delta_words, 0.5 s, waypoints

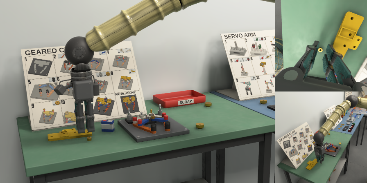R -177 376 1113, 0 100 0, -26 0 97, 22. Base. Camera 1188, -1 24 97, 100 4 0

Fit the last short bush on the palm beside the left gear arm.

R down 32 away 1 tipaway 0 B500500500
